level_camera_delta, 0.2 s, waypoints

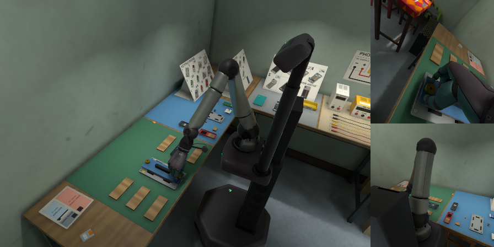R 16 962 792, 0 100 0, -55 0 -84, 20, tips 15 22 125, 15 71 126, 7 43 74, -10 40 66, -21 39 60. Base. Camera 1012, 3 62 79, 100 -5 0

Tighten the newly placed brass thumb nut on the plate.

R499499501500426499500t500499500i500500500m500500499r500500500l500500500 B500499500
